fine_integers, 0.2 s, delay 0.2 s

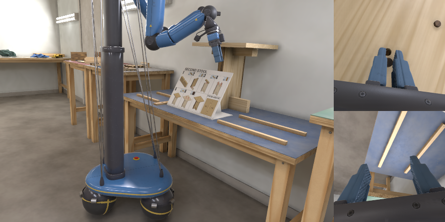R 295 -462 1045, 19 -24 -95, 72 69 -3, 67. L 615 -25 1179, 29 -59 -76, -89 -46 2, 14. Base. Camera -463 -1422 1089, 43 86 -26, 90 -44 4
29495,-46168,104530,11201,26287,-2147,6731,61539,-2540,117895,22571,-13674,8248,1445,0,0,0

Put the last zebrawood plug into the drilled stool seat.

29508,-46125,104567,11201,26284,-2150,6731,61481,-2432,117369,22560,-13681,8279,0,-10,8,-1
